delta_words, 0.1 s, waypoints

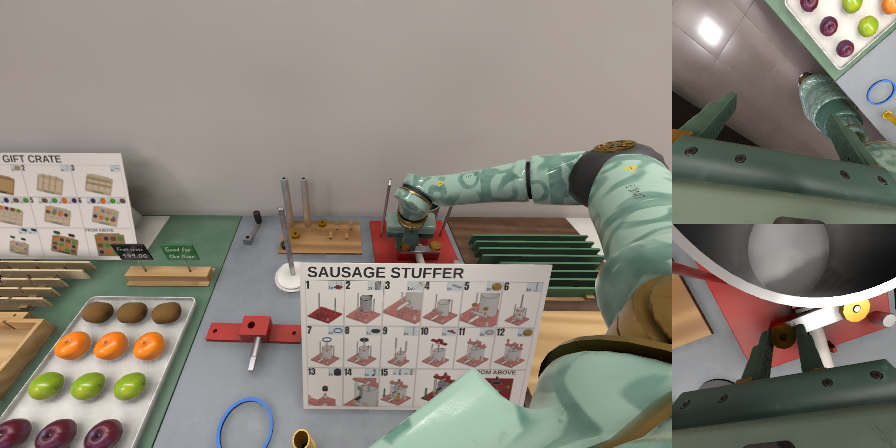R 190 551 493, 10 98 18, 99 -7 -13, 28. L -511 282 -79, 0 100 1, 87 0 49, 110. Base. Camera 625, 0 69 72, 100 0 0

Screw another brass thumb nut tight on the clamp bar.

R right 1 tipaway 3 cw 30 tipleft 5 close 10 L right 0 tipaway 0 B500500500
